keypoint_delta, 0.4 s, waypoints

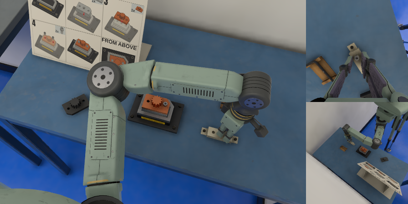R 244 759 320, 0 100 0, -72 0 -69, 24. Base. Camera 796, 1 87 49, 100 -1 0

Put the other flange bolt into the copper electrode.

R499500501484500484518500516
